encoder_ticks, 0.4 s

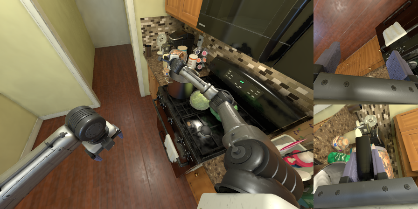R joints 23 63 -3 82 6 -46 -27, 571 -740 1265, 72 -67 -21, 3 -26 96, 26. L joints 90 8 -84 98 91 -96 91, 443 -70 1231, 0 0 -100, 0 -100 0, 94. Torso joints 512. Base. Head -54 50. Camera 204 -62 1657, 37 -52 -77, -81 -58 0
2304,2763,2015,2987,2121,1519,1742,26,3069,2136,1090,3166,3079,959,3079,94,512,0,0,2048,1429,2620

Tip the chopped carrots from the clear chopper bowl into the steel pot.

2245,2660,2138,3008,1857,1579,1893,0,3069,2135,1090,3165,3079,959,3079,94,512,0,0,2048,1429,2621
